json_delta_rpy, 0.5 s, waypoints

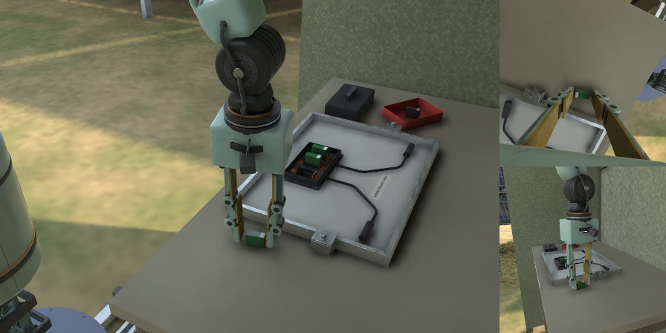R 196 -644 32, 3 1 -100, -24 97 0, 50. Base. Camera -409 -972 635, 73 40 -56, 48 -88 -1

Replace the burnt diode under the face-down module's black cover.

{"arm": {"position": {"x": 1.0, "y": -0.5, "z": -0.1}, "rotation": {"roll": -0.4, "pitch": 1.9, "yaw": 0.0}, "grip": 0.06}}
